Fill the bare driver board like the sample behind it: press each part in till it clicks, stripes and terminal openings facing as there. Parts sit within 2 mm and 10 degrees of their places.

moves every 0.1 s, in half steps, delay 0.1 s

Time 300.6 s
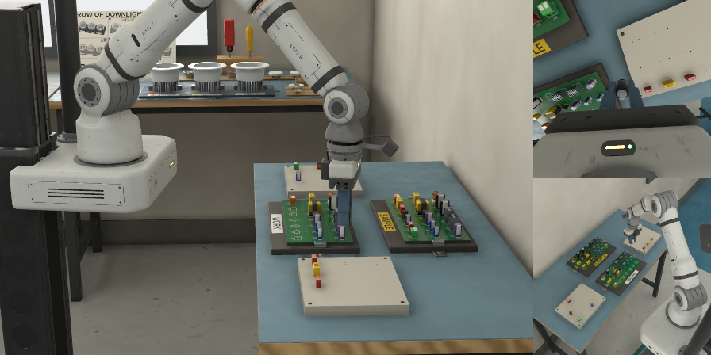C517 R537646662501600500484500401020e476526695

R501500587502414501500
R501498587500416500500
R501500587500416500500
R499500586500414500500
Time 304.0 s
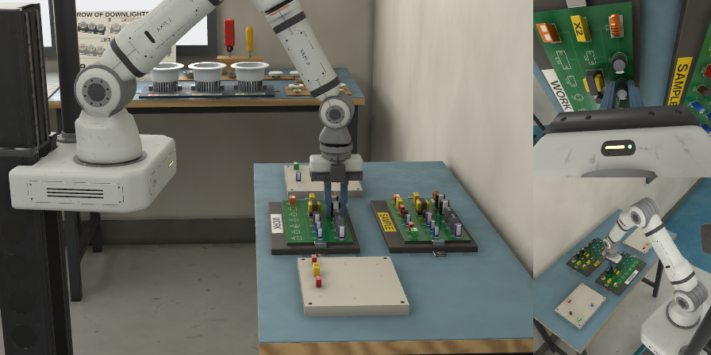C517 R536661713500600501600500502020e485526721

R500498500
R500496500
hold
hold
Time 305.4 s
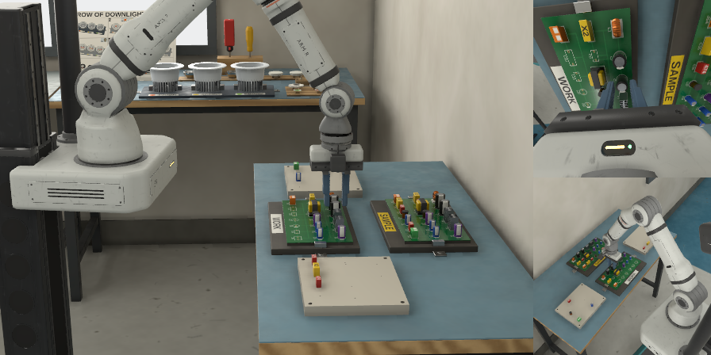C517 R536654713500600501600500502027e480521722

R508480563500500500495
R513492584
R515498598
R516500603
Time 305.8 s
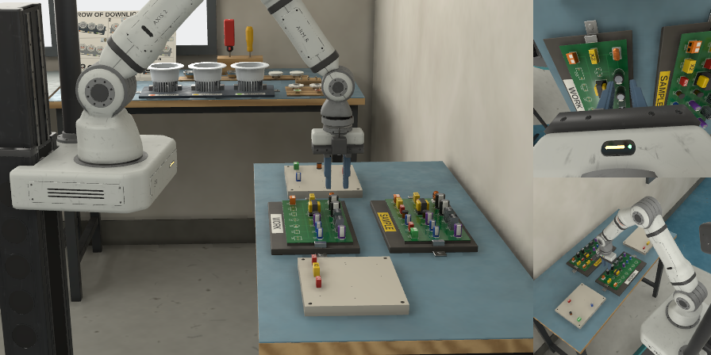C517 R538649725500600501600500502024e478518729

R516500603
R516500603
R515500605
R515500605
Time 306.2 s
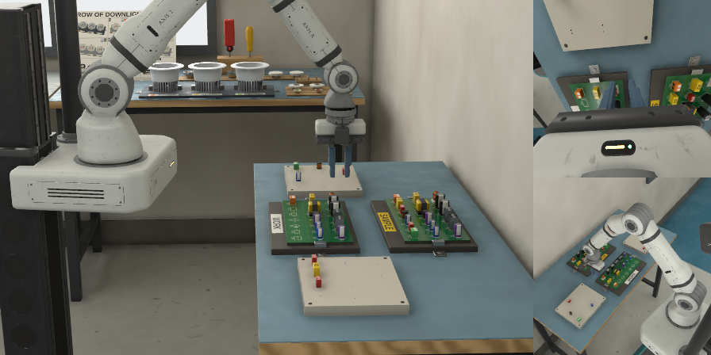C517 R541649747500600500600500501022e480520740

R516500603
R518500605
R516500603
R514500602
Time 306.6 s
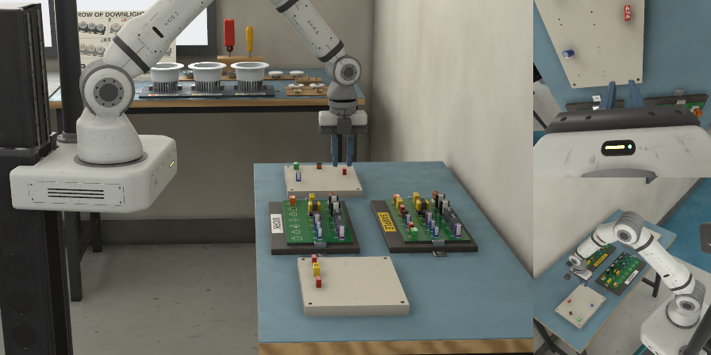C517 R545649769500600500600500502022e481524752

R513504594
R512512578
R510516557
R507516535
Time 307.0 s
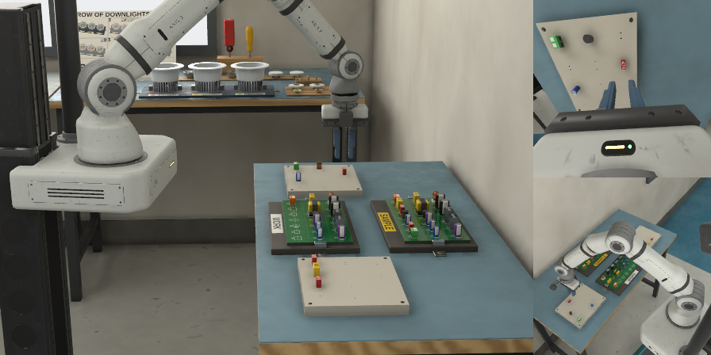C517 R547650789500600500600500502022e483529762

R501514518
R499508504
R500504500
hold
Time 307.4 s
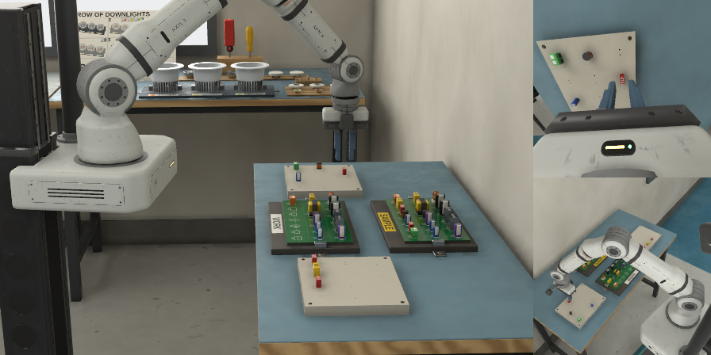C517 R548653794500600501600500502022e484532765

hold
hold
R498512499
R498526499
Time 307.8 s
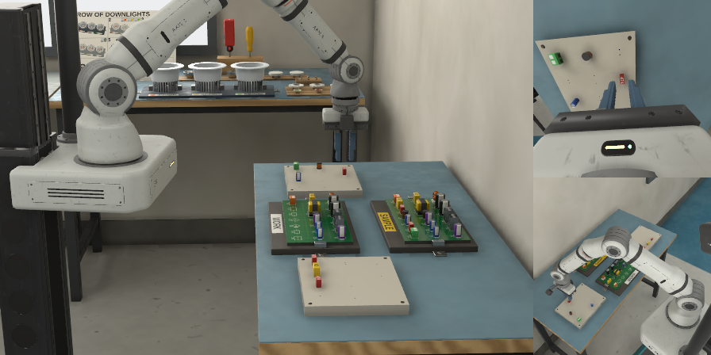C517 R548653794500600501600500502022e485532765

R500536500
R500536500
R500526500
R500516500
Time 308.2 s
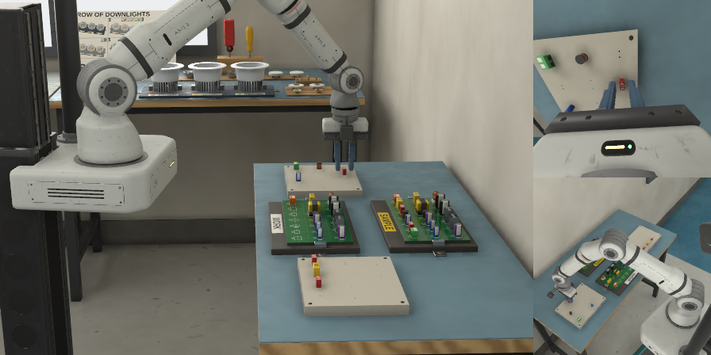C517 R548660794500600501600500502022e487536766

hold
hold
R500500500500500500478
hold
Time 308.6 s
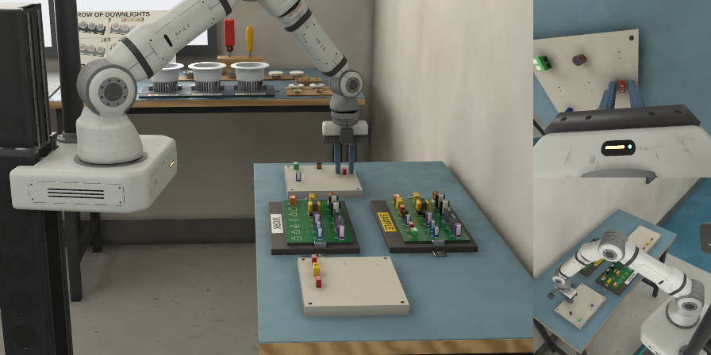C517 R548662794500600501600500502022e488537767

hold
hold
hold
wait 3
R500484500
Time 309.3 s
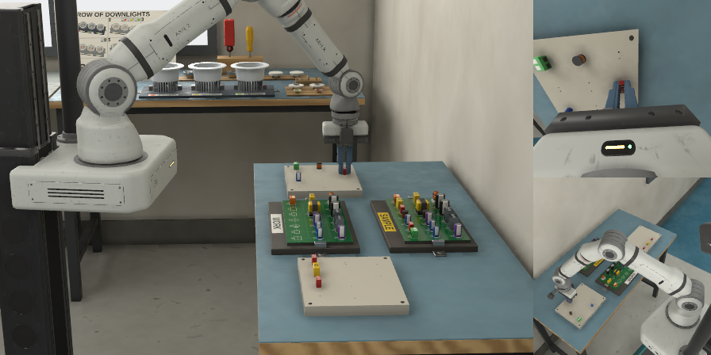C517 R548662794500600501600500502008e488537767

R498468499
R498450496
R496440492
R491442476
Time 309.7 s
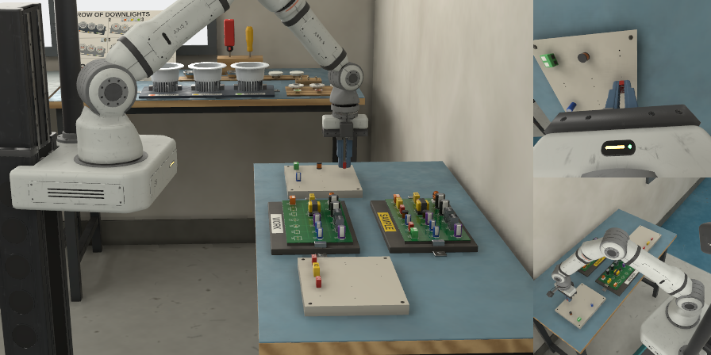C517 R548654793500600501600500502008e484531765

R485454457
R476474431
R469490413
R464500400
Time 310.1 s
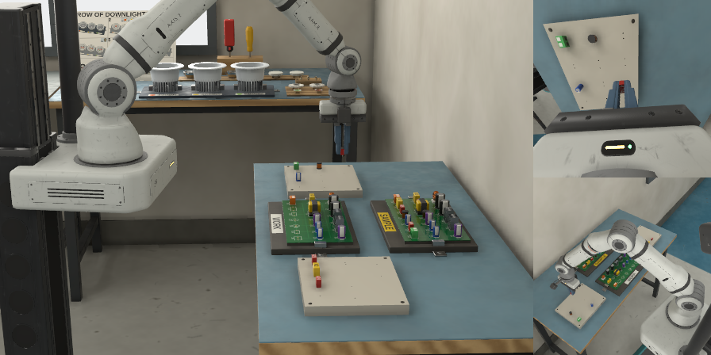C517 R545646785500600501600500502008e480525760

R464500394
R462500393
R462500393
R462500393
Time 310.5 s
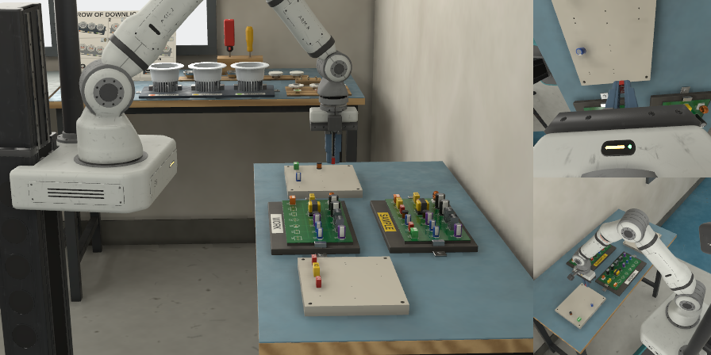C517 R537646760500600501600500502008e476517745

R463498391
R464498394
R466502401
R471512417
